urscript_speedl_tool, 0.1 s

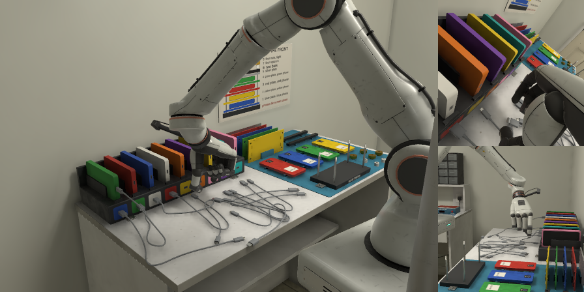R -46 523 1115, -7 99 7, 55 -2 83, 35, tips 21 27 162, 22 105 164, 9 62 105, -14 57 94, -30 56 85. Base. Camera 572, -1 34 94, 100 2 0

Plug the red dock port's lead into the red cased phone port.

speedl(in_tool([0.018, -0.002, 0.019, -0.06, -0.03, 0.88]), a=5)
rq_move(190)
set_thumb([0.000, 0.000, 0.000])
set_index([0.000, 0.000, 0.000])
set_middle([0.000, 0.000, 0.000])
set_ring([0.000, 0.000, 0.000])
set_little([0.000, 0.000, 0.000])
set_base([0.000, 0.000, 0.00])
